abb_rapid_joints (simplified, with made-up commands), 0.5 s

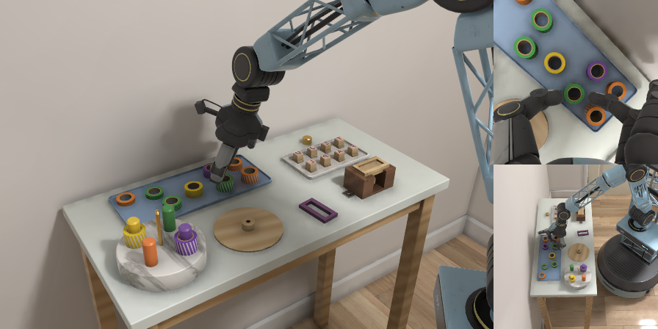R joints 9 16 -20 112 19 36 51, 650 -269 52, 31 -5 -95, -6 -100 3, 41, tips 0 -33 158, 30 125 156, 0 31 161, -30 125 157. Torso joints 272. Camera 368 702 676, 19 -83 -52, -98 -22 -1
MoveAbsJ [9.3,16.1,-20.5,112.5,19.5,36.2,51.0], v10, fine, tool0;
g_MoveTo 41.0;
Set_thumb [0.0,-33.3,157.7];
Set_index [30.3,125.1,156.5];
Set_middle [0.0,30.9,160.5];
Set_ring [-30.3,125.0,156.8];
Set_torso [272.0];

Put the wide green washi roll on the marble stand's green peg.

MoveAbsJ [9.1,16.8,-20.3,113.7,19.6,33.9,50.8], v30, fine, tool0;
Set_thumb [0.0,-32.8,157.8];
Set_index [30.3,125.9,156.1];
Set_middle [0.0,31.0,160.4];
Set_ring [-30.3,124.9,156.9];
